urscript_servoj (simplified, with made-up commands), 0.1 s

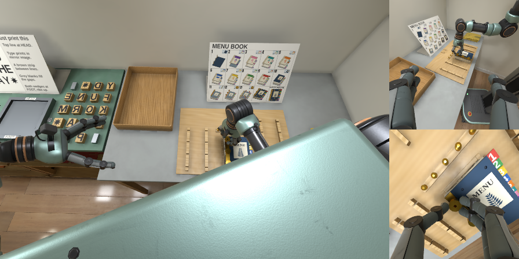R joints -13 10 109 9 -95 160, 349 -281 78, 1 -1 -100, -92 -40 0, 18, tips 0 -18 145, 12 18 146, -12 16 147. L joints -2 37 122 96 -85 30, 380 145 355, 0 -87 -50, -100 0 0, 126, tips 0 75 145, 12 -74 147, -12 -74 147. Torso joints 875. Base. Camera 110 -22 816, 41 -17 -90, -37 -93 0
right: servoj([-0.2221, 0.1730, 1.8978, 0.1646, -1.6651, 2.7861])
right: rq_move(219)
right: set_thumb([0.000, -0.018, 0.145])
right: set_index([0.012, 0.018, 0.146])
right: set_middle([-0.012, 0.016, 0.147])
left: servoj([-0.0312, 0.6537, 2.1269, 1.6746, -1.4876, 0.5235])
left: rq_move(0)
left: set_thumb([0.000, 0.075, 0.145])
left: set_index([0.012, -0.074, 0.147])
left: set_middle([-0.012, -0.074, 0.147])
set_torso([0.875])
set_base([0.000, 0.000, 0.0000])

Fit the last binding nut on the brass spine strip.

right: servoj([-0.2177, 0.1737, 1.9048, 0.1686, -1.6803, 2.3203])
right: rq_move(210)
right: set_thumb([0.000, -0.020, 0.145])
right: set_index([0.012, 0.021, 0.146])
right: set_middle([-0.012, 0.017, 0.146])
left: servoj([-0.0305, 0.6527, 2.1258, 1.6742, -1.4884, 0.5232])
set_base([0.000, 0.000, 0.0002])
